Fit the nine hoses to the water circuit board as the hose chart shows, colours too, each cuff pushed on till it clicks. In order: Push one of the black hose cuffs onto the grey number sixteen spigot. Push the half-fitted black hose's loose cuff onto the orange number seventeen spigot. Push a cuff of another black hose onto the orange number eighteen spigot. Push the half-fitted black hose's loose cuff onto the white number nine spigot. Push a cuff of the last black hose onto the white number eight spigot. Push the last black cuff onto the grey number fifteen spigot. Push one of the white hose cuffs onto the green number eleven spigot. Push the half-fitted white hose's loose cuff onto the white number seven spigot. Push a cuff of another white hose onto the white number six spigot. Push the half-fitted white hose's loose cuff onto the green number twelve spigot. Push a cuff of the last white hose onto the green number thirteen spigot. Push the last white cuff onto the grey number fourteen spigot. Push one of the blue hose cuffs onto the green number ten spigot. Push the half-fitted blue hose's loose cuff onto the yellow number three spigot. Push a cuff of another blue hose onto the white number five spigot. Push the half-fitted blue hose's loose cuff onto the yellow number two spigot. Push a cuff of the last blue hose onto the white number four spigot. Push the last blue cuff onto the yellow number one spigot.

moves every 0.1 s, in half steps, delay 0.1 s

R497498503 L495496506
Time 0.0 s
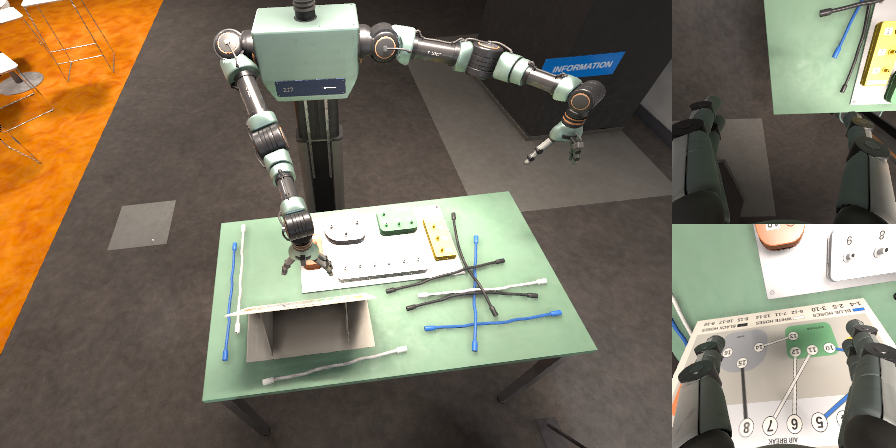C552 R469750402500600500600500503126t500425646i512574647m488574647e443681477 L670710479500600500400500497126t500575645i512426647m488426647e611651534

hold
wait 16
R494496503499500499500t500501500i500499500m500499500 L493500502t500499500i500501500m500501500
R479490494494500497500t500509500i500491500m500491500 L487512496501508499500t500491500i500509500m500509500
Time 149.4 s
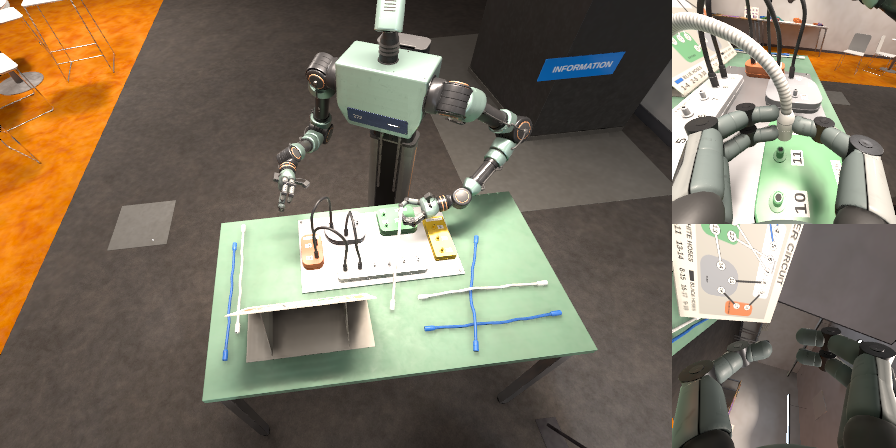C552 R449726451501501400540408499023t500480629i512519631m488520631e474751581 L551769474403523489488496599010t500515630i512488630m488488630e655715528

L499498499
hold
hold
hold
L500510500496500499500
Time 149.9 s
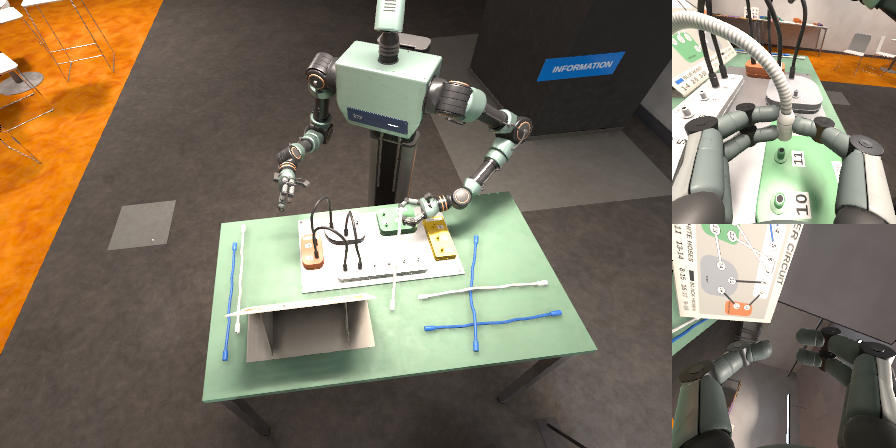C552 R449726451501501400540408499023t500480629i512519631m488520631e474751581 L550769473403523489488496599010t500515630i512488630m488488630e655715528

L500522500494500497500
L500524500494500497500
L499520501497502497500
L499516501
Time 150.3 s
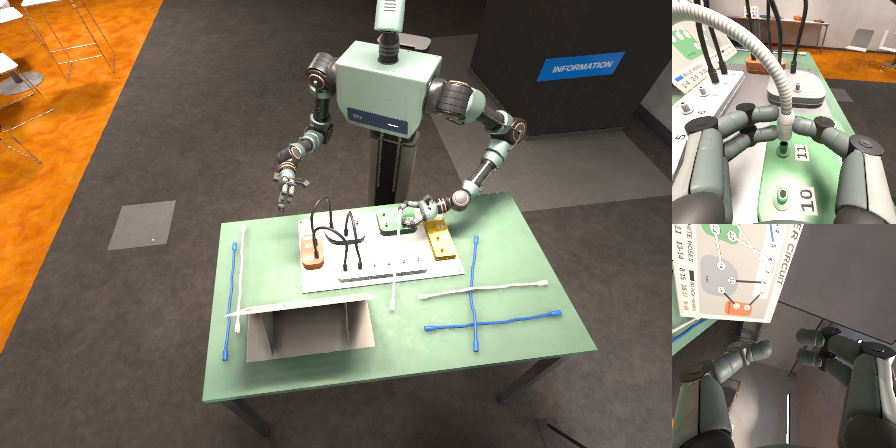C552 R449726451501501400540408499023t500480629i512519631m488520631e474751581 L550773473404524489488499599010t500515630i512488630m488488630e653718530

L501516501499500499500
L501514501
L500514500
L499514501
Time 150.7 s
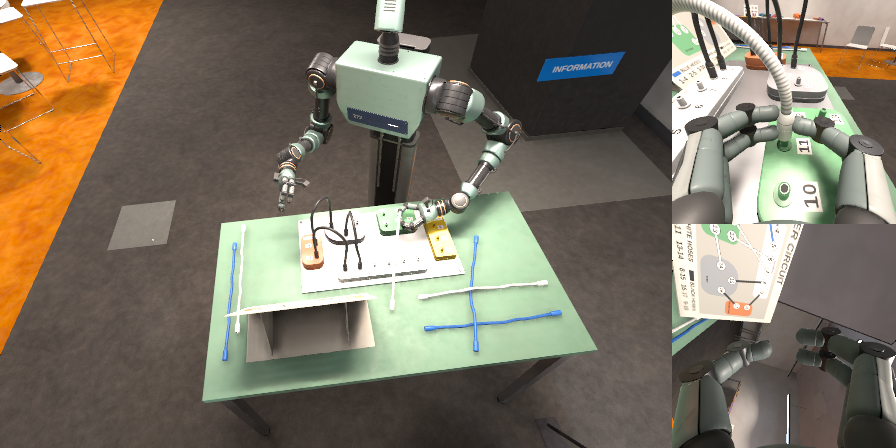C552 R449726451501501400540408499023t500480629i512519631m488520631e474751581 L550777473404525489488500599010t500515630i512488630m488488630e650721532

L499514501
L500520500t500488494i500511493m500510494
L500524500t500487493i500513492m500511493
L500524500t500485492m500512492
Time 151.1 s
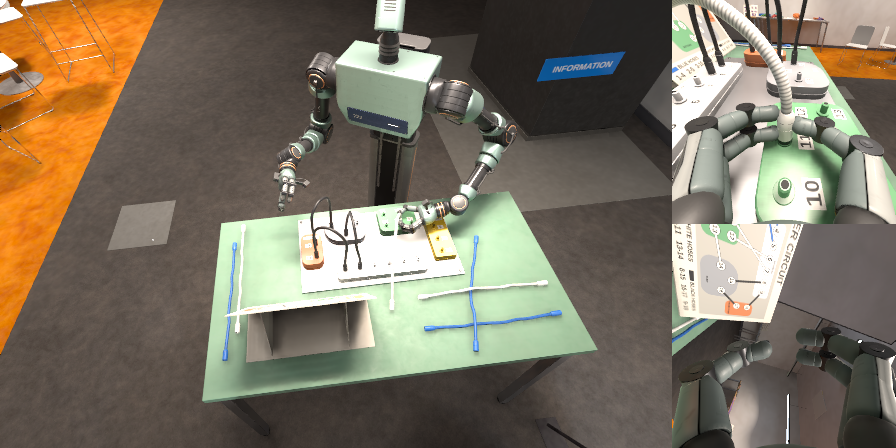C552 R449726451501501400540408499023t500480629i512519631m488520631e474751581 L550779473404524489489500599010t500516629i512488630m488488630e648723534

L501526501i500514492
L500520500
Lt500485491i500512494m500512494
L501512499
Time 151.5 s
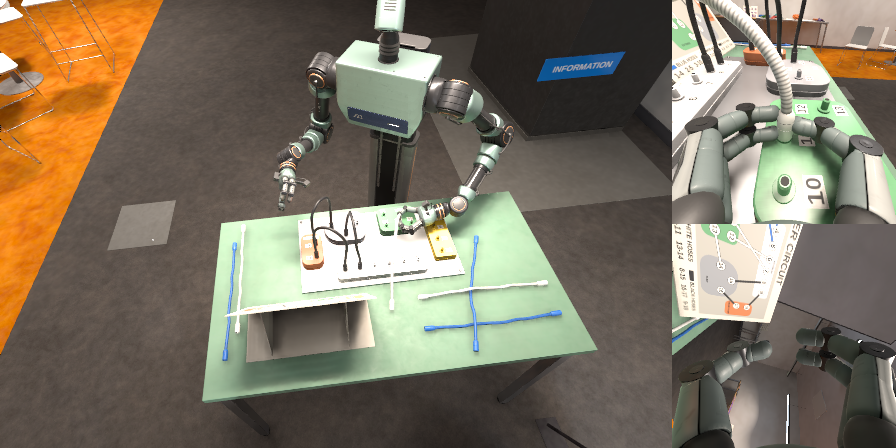C552 R449726452501501400540408500023t500480629i512519631m488520631e474750581 L550781473403524489489500599010t500515629i512488630m488488629e646725534

L500504500
L500498500
L500496500
L500496500
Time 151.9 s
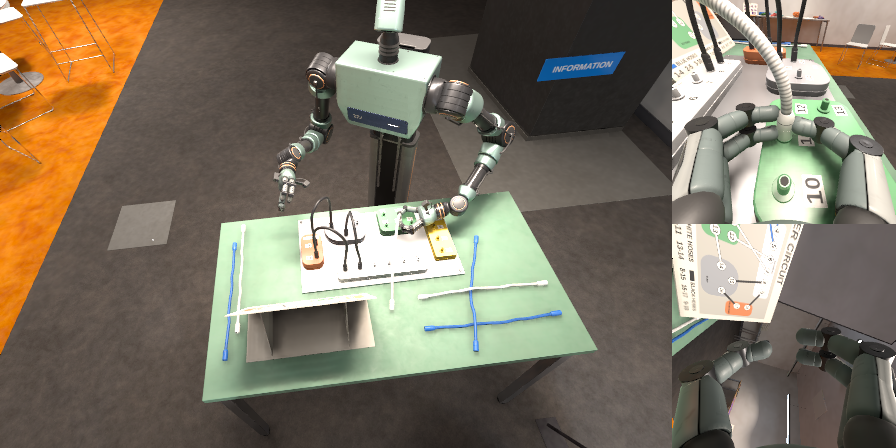C552 R449726451501501400540408499023t500480629i512519631m488520631e474751581 L550781473404525489489500599010t500515629i512488630m488488630e647724534

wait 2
Lt500492496i500507497m500507497
Lt500500499i500501500m500501500
Lt500502500i500499500m500499500
Lt500502500i500497500m500497500
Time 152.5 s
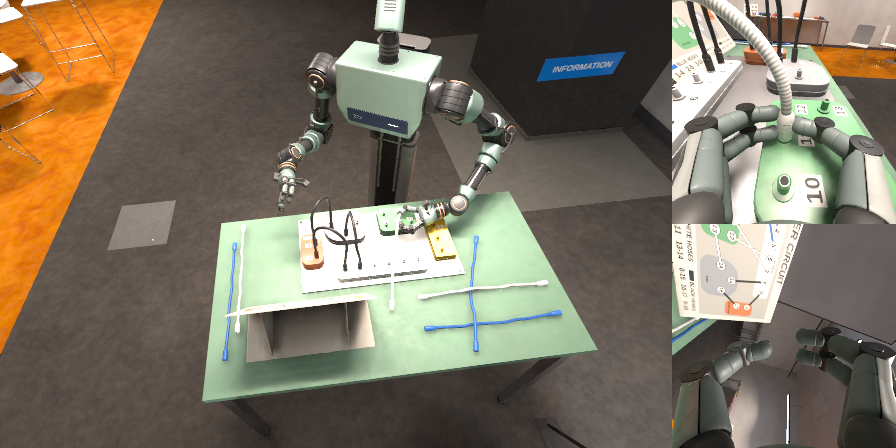C552 R449726451501501400540408499023t500480629i512519631m488520631e474751581 L551780473404525489488500599012t500517629i512487631m488488630e647724534

Lt500503500i500496500m500495500
Lt500504500i500494500m500494500
Lt500504500
Lt500501500
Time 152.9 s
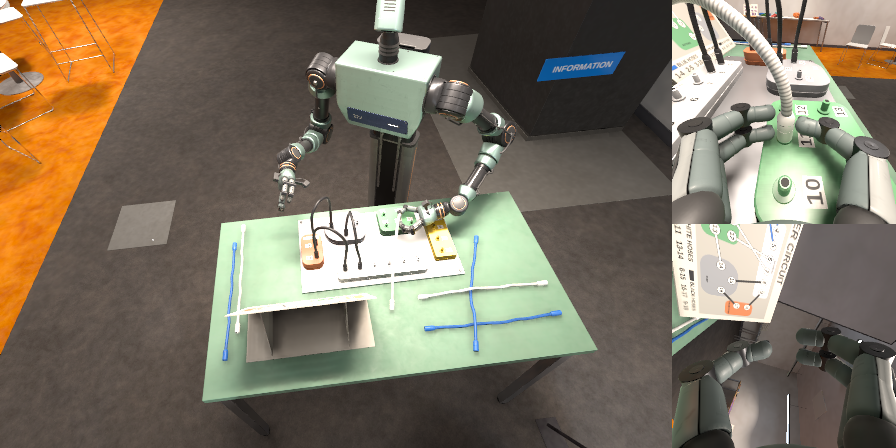C552 R449726451501501400540408499023t500480629i512519631m488520631e474751581 L550780473404525489489500599020t500520629i512483630m488483630e647724534

hold
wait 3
L507496501
L520492502
L534486504
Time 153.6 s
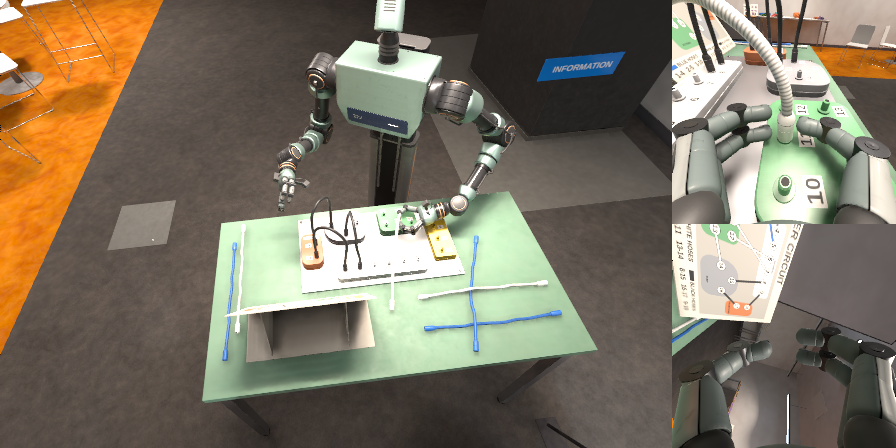C552 R449726451501501400540408499023t500480629i512519631m488520631e474751581 L551780473404525489488500599023t500521629i512481630m488481630e647723534

L548478504499502501500
L545470490494508503500
L524464468488520508500
L502466450482528508500
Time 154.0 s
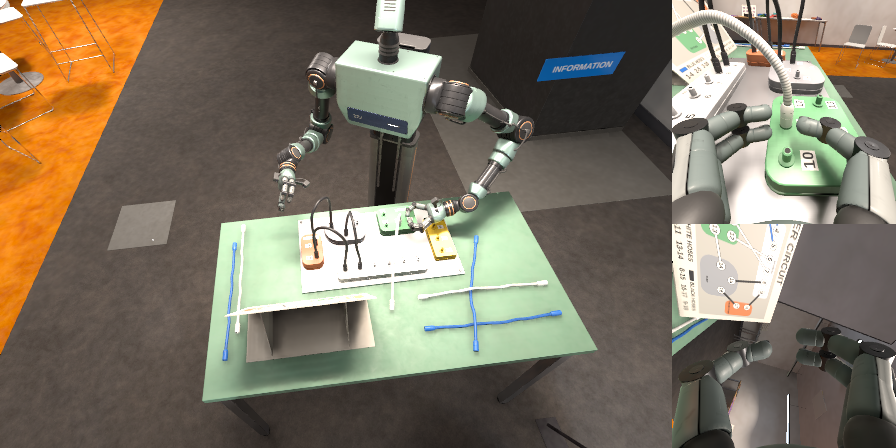C552 R449726451501501400540408500023t500480629i512519631m488520631e474751581 L559776473403524491491502600023t500521629i512481630m488481630e658713524

L492472441476528502500
L492482441473526494500
L492490441471524487500
L492494441468520484500
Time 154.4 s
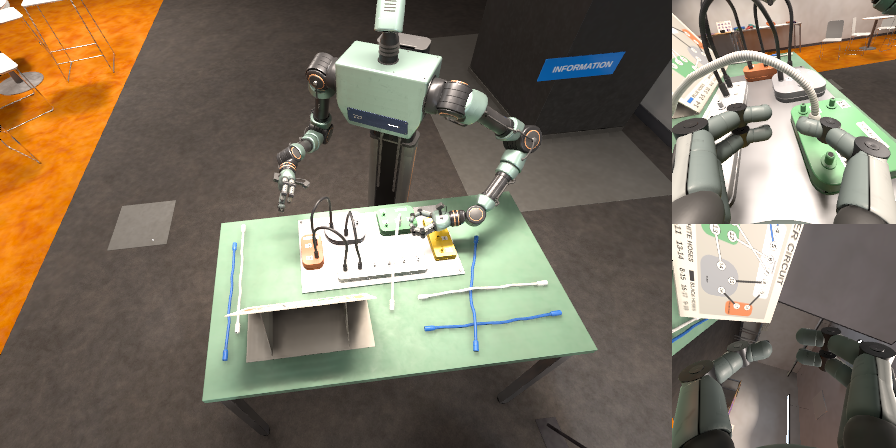C552 R449726451501501400540408499023t500480629i512519631m488520631e474751581 L559771462403523506510517598023t500521629i512481630m488481630e658714510

L493496439467518483500
L493496439468516484500
L493496437470516483500
L492496435468514481500
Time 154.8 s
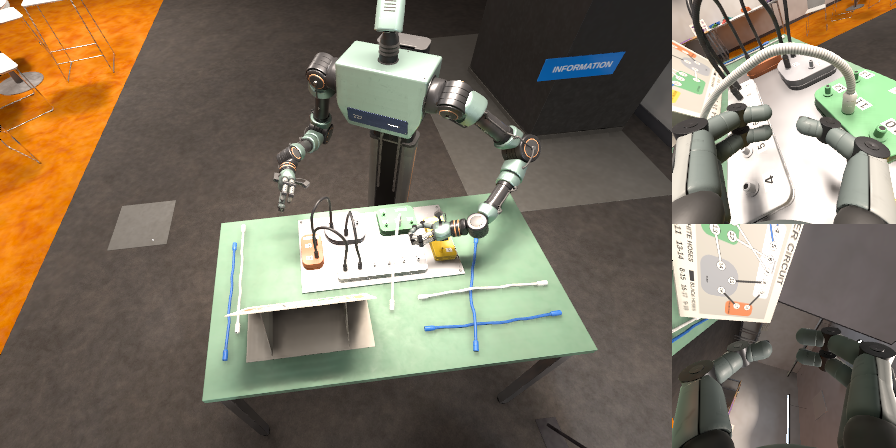C552 R449726451501501400540408499023t500480629i512519631m488520631e474751581 L558770449407535513527536589023t500521629i512481630m488481630e655718501

L492496435468516481500
L492498435468516481500
L490498434468518481500
L490500434471518481500
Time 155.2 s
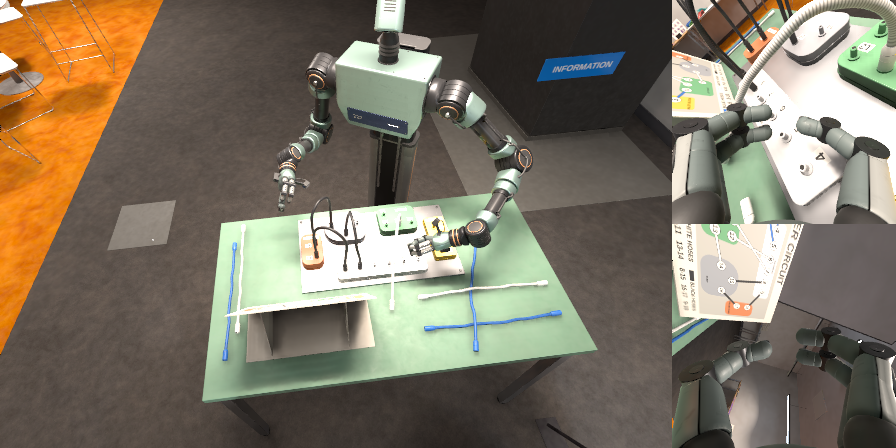C552 R449726451501501400540408499023t500480629i512519631m488520631e474751581 L556770436414550514542550576023t500521629i512481630m488481630e648725493

L487502431475520480500
L486506427475522477500
L480512424476524475500
L474518427481526477500
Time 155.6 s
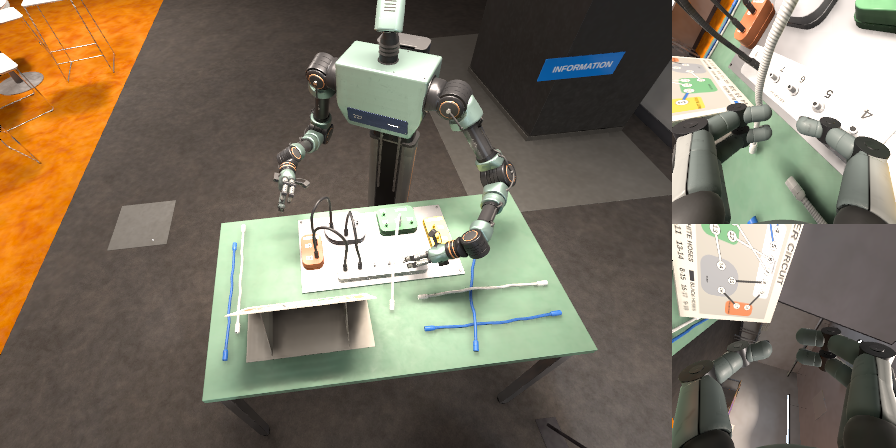C552 R449726451501501400540408499023t500480629i512519631m488520631e474751581 L554771421424564515559556558023t500521629i512481630m488481630e633734483

L465520426484526477500
L458524428485528472500
L453526432486526471500
L457526441488524472500
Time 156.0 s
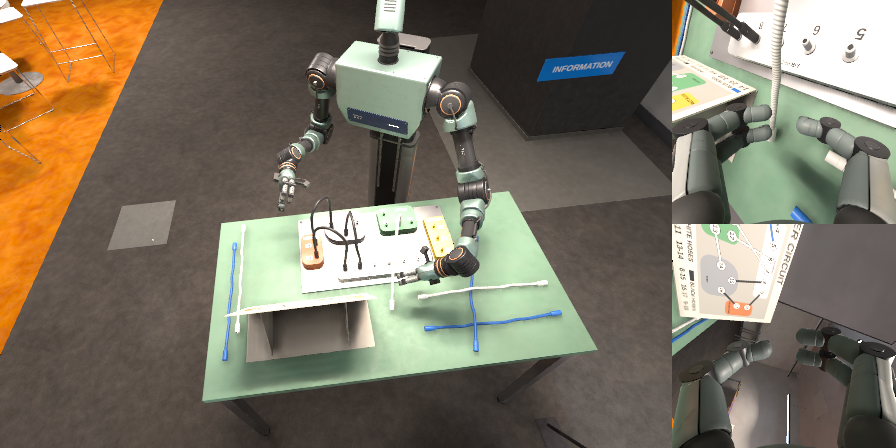C552 R449726451501501400540408499023t500480629i512519631m488520631e474751581 L548776405439577520577551538023t500521629i512481630m488481630e609738469

L461522451488522475500
L472518463488518478500
L482512475489512482500
L491508486492506488500
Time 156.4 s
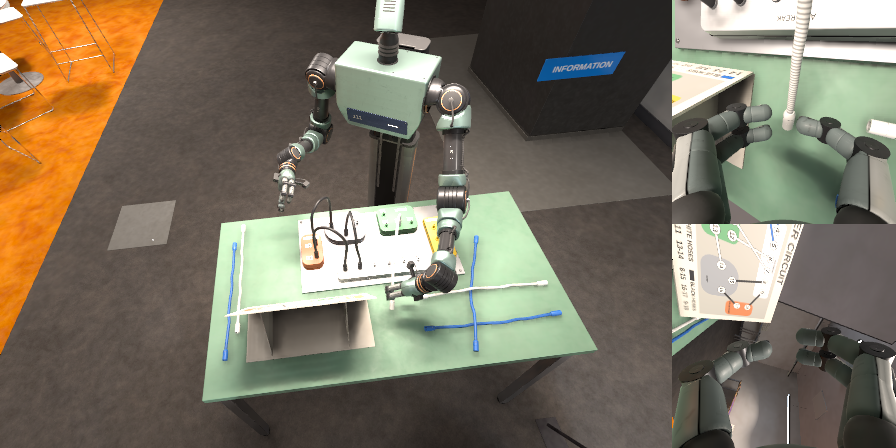C552 R449726451501501400540408499023t500480629i512519631m488520631e474751581 L540782395456587522589539522023t500521629i512481630m488481630e589733459

L497502494
hold
L500498500500500500500
hold
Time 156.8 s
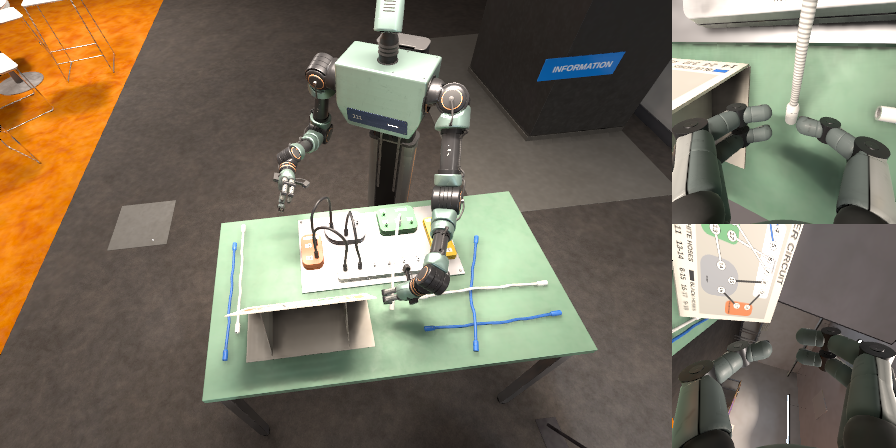C552 R449726451501501400540408499023t500480629i512519631m488520631e474751581 L539783393462590520592535518023t500521629i512481630m488481630e585731457

hold
hold
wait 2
L502498504
hold
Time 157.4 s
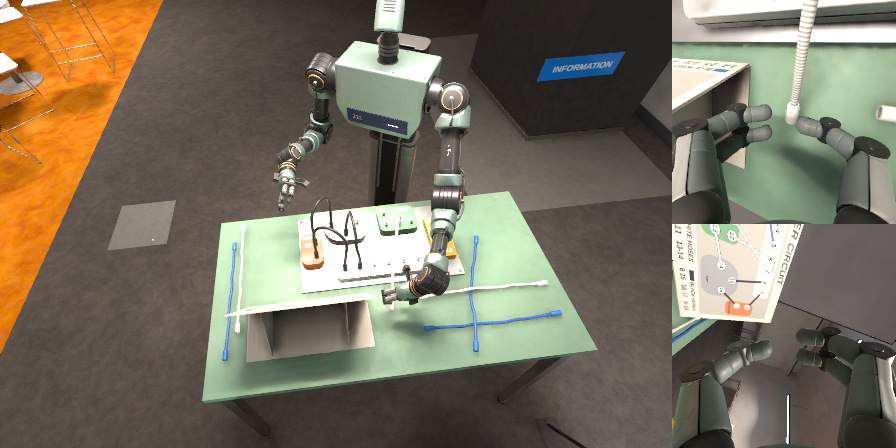C552 R449726451501501400540408499023t500480629i512519631m488520631e474751581 L539783393462590520592535518023t500521629i512481630m488481630e585731457

L503496503
hold
hold
L500510503500502500500t500502500i500498500m500498500
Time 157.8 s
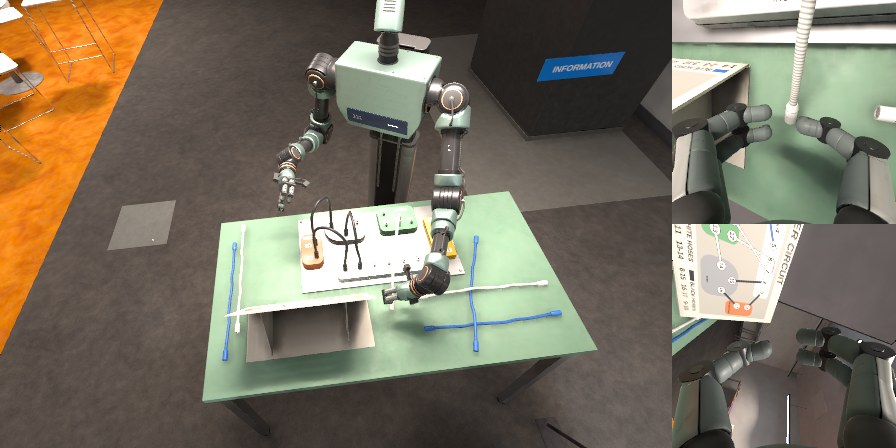C552 R449726451501501400540408499023t500480629i512519631m488520631e474751581 L539783393462590520592535518023t500521629i512481630m488481630e585731457

L497524503
L496534504499504499500m500498500
L496534504
L496530504
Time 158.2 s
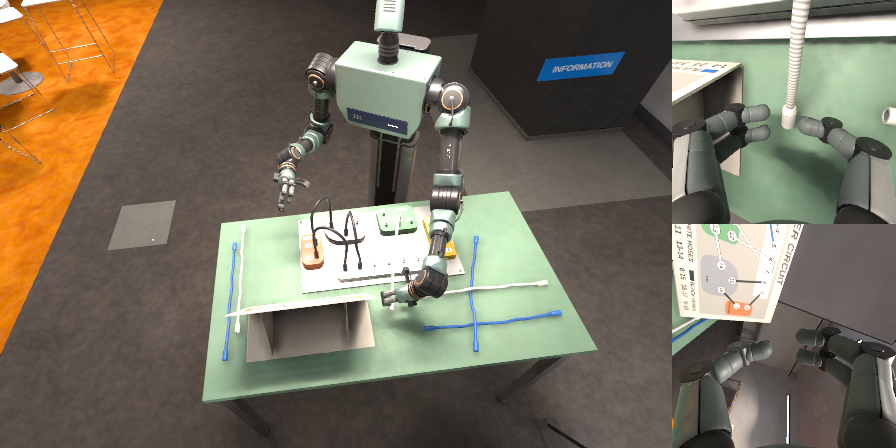C552 R449726451501501400540408499023t500480629i512519631m488520631e474751581 L539788393463590521593534516026t500522629i512479631m488479631e584731457

L499524504499500501500
L500516503
L500512503
L499504501
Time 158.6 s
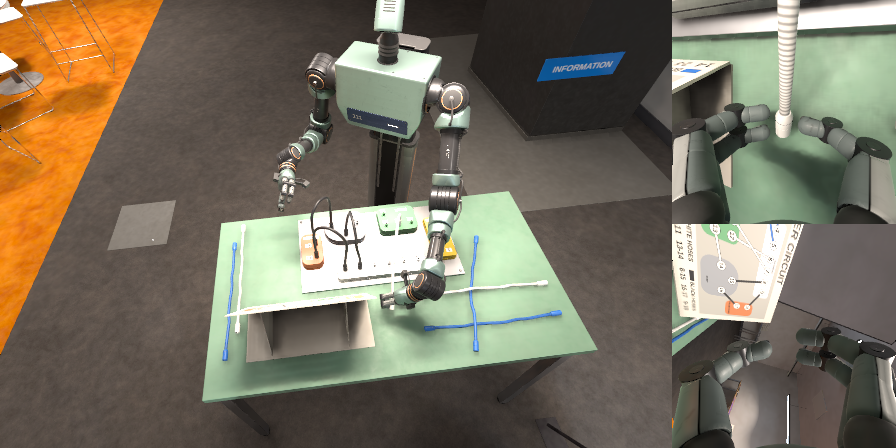C552 R449726451501501400540408499023t500480629i512519631m488520631e474751581 L538793393462590521592535515027t500523629i512479631m488479631e583731457

hold
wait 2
Lt500495500i500504500m500504500
Lt500494500i500505500m500505500
Li500505500m500505500
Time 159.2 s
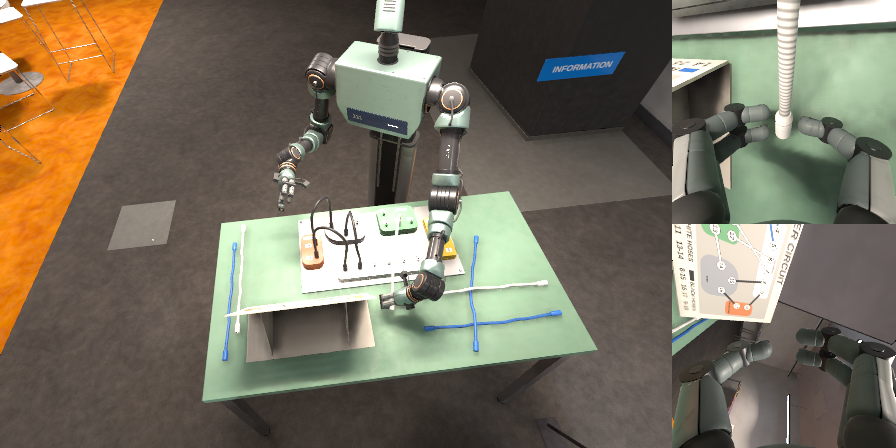C552 R449726451501501400540408499023t500480629i512519631m488520631e474751581 L538794393462590520592535515025t500522629i512479631m488479631e583731457

Lt500497500i500505500m500505500
Lt500498500i500505500m500505500
Lt500498500i500505500m500505500
Lt500502500i500500499m500505500
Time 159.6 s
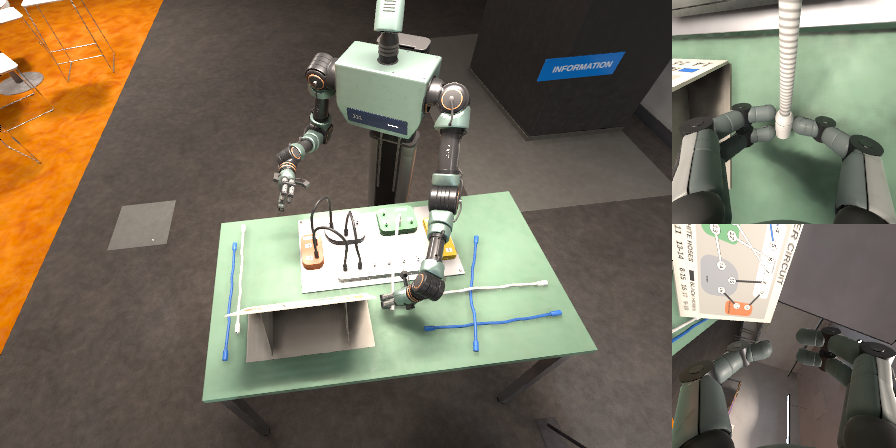C552 R449726451501501400540408499023t500480629i512519631m488520631e474751581 L538794393462590520592535515014t500517630i512485631m488485631e583731457

Lt500499499i500502499m500502499
Lt500492495i500507496m500506496
Lt500486491i500511494m500510494
Lt500485491i500512494m500511494
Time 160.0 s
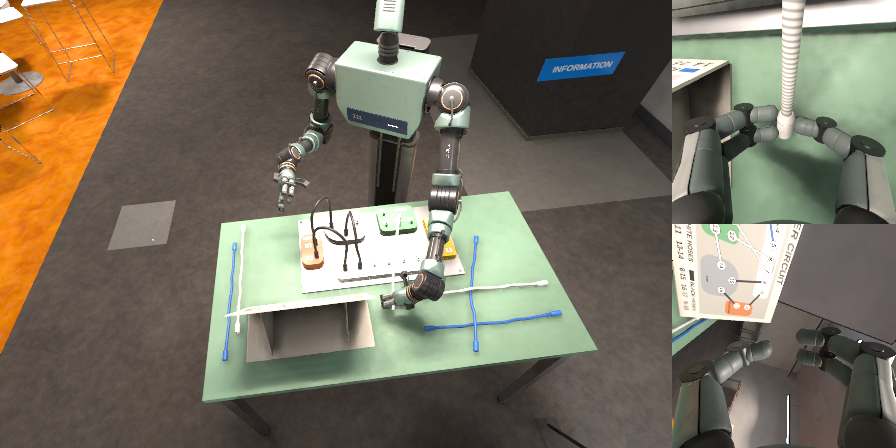C552 R449726451501501400540408499023t500480629i512519631m488520631e474751581 L538794393462590520592535515012t500517629i512487630m488488630e583731457

L501490501t500485491i500512493m500512493
L503480500i500512494
L506464500m500513493
L507454498
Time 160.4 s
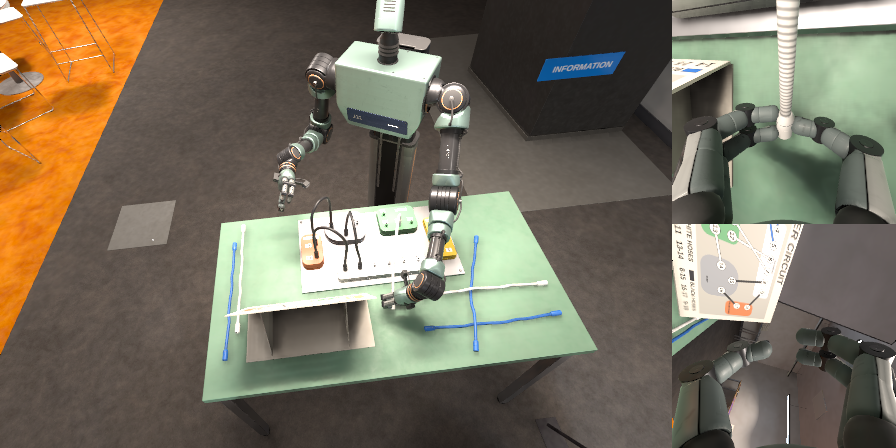C552 R449726451501501400540408499023t500480629i512519631m488520631e474751581 L538792393462590520592535515010t500515629i512488630m488488630e583731457

L507452498
L506458500
L503476500
L501490501
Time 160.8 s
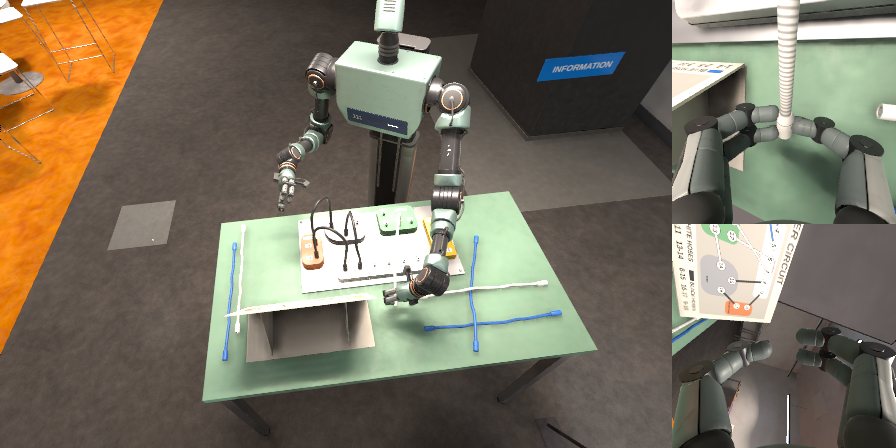C552 R449726451501501400540408499023t500480629i512519631m488520631e474751581 L539784393462590520592535515010t500515629i512488630m488488631e585731457

hold
hold
L500494511507496501500
L501492520513492504500
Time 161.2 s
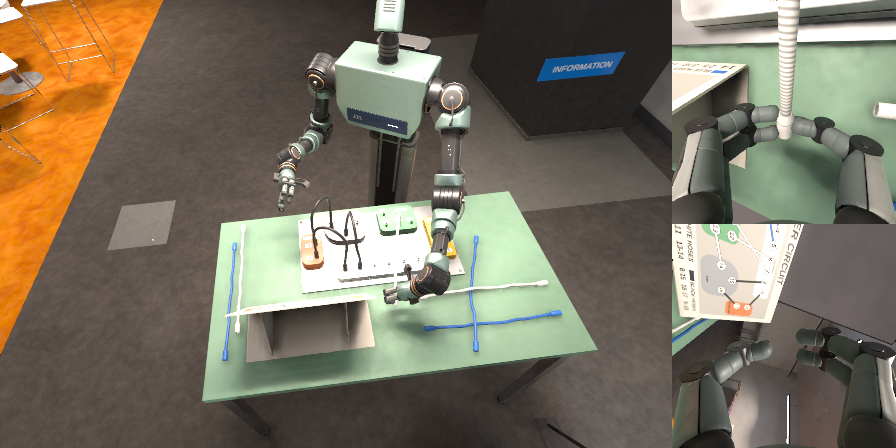C552 R449726451501501400540408499023t500480629i512519631m488520631e474751581 L539783393462590521592535516010t500515629i512488630m488488631e585731457

L498492528519486506500
L496490534522484509500
L493488540527482509500
L488488543530480509500
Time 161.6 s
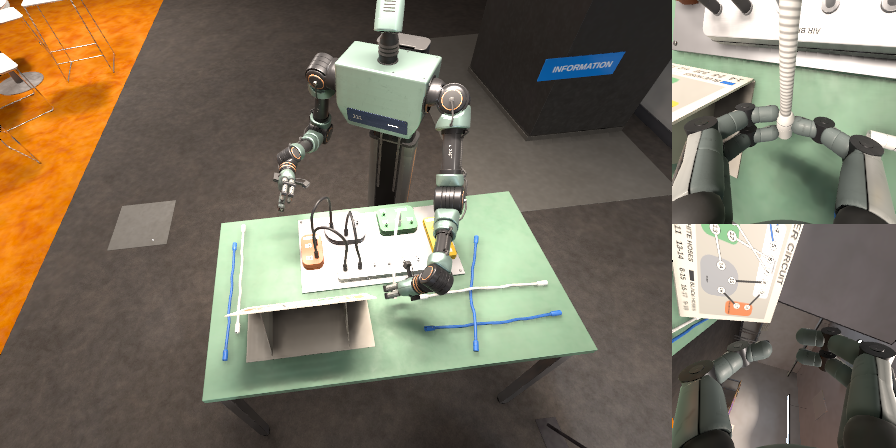C552 R449726451501501400540408499023t500480629i512519631m488520631e474751581 L539781399456585529588536529010t500515629i512488630m488488631e587732458

L483486545532480510500
L481488545532480510500
L481486545532482510500
L479486543530482509500
